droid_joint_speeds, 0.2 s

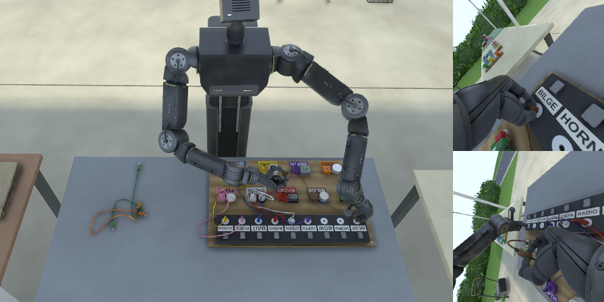R joints 39 10 -55 86 90 -45 70, 448 185 225, -50 86 10, 66 45 -60, 3, tips 15 27 91, 15 48 92, 5 37 56, -9 35 50, -18 34 45. L joints 82 50 -121 66 62 -62 116, 557 485 59, 1 -6 -100, -17 -98 6, 1, tips 9 -27 104, 18 -44 106, 6 -38 53, -9 -36 47, -18 -35 43. Torso joints 812. Base. Camera 1261 -97 1436, -61 4 -79, 4 100 3

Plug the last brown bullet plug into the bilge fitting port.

[0.00, -0.01, 0.01, -0.02, 0.01, -0.01, -0.02, 1.00, 0.000, 0.000, 0.000, 0.000, 0.000, 0.000, 0.000, 0.000, 0.000, 0.000, 0.000, 0.000, 0.000, 0.000, 0.000, -0.01, -0.02, 0.00, -0.03, 0.01, 0.01, -0.01, 1.00, 0.000, 0.004, 0.007, 0.000, 0.000, 0.000, 0.000, 0.000, 0.000, 0.000, 0.000, 0.000, 0.000, 0.000, 0.000, 0.001, 0.000, 0.000, 0.00]
